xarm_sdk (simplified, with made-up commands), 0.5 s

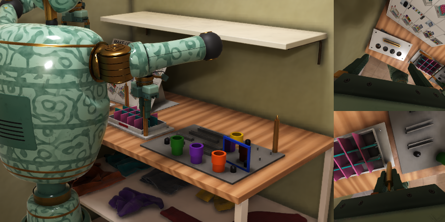R 368 -156 99, 0 0 -100, -35 -94 0, 17. L 575 313 320, 0 0 -100, 0 -100 0, 110. Base. Camera -1055 -1008 685, 83 45 -33, 47 -88 -1
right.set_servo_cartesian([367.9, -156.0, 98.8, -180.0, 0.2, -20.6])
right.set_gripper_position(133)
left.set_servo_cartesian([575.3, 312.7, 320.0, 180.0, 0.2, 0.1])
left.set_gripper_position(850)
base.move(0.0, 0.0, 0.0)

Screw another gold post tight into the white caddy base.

right.set_servo_cartesian([368.0, -156.9, 99.2, -180.3, -0.1, -20.6])
right.set_gripper_position(225)
left.set_servo_cartesian([575.0, 312.4, 320.3, 180.0, 0.1, 0.1])
base.move(-0.1, -0.1, 0.0)
